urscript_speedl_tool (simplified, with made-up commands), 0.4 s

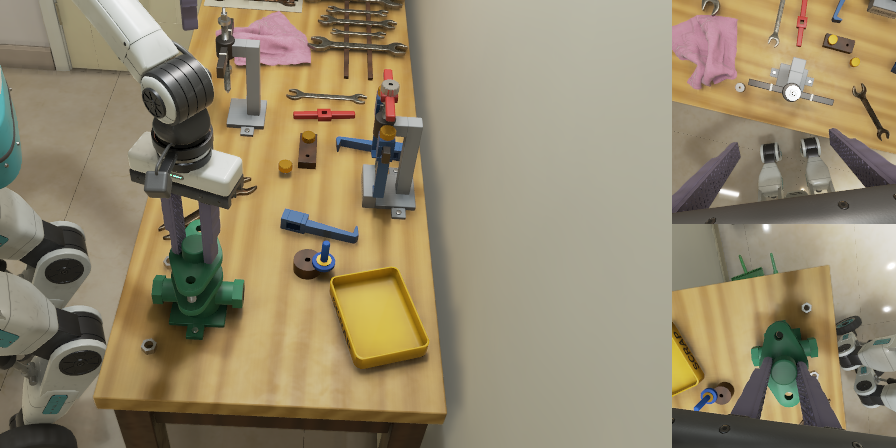R -139 731 628, 0 100 0, -95 0 31, 35. L -216 626 1076, 0 100 0, 37 0 -93, 128. Base. Camera 863, 5 73 68, 100 -7 0

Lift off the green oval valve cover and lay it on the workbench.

right: speedl(in_tool([0.013, -0.168, 0.014, 0.00, 0.00, 0.00]), a=5)
right: rq_move(205)
left: speedl(in_tool([0.000, 0.000, 0.000, 0.00, 0.00, 0.00]), a=5)
left: rq_move(0)
set_base([0.000, 0.000, 0.000])
